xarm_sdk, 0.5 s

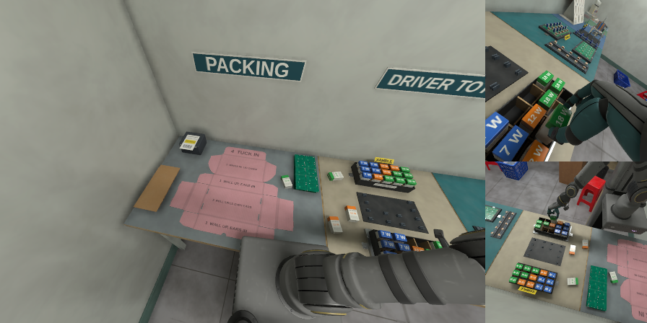R 180 -463 106, 26 3 -96, -9 -99 -5, 21, tips 13 15 104, 13 62 105, 5 37 56. Base. Camera 14 166 752, 62 7 -78, 12 -99 0
arm.set_servo_cartesian([179.9, -462.6, 105.8, -176.9, -15.0, -5.7])
arm.set_gripper_position(223)
arm.move_thumb(12.7, 15.4, 104.3)
arm.move_index(12.8, 61.6, 105.2)
arm.move_middle(5.3, 36.6, 56.5)
base.move(0.0, 0.0, 0.0)

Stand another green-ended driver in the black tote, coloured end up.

arm.set_servo_cartesian([179.6, -461.1, 67.0, -177.0, -15.0, -5.7])
arm.set_gripper_position(220)
arm.move_thumb(12.6, 14.2, 104.4)
arm.move_index(12.8, 62.4, 105.5)
arm.move_middle(5.3, 36.6, 56.1)
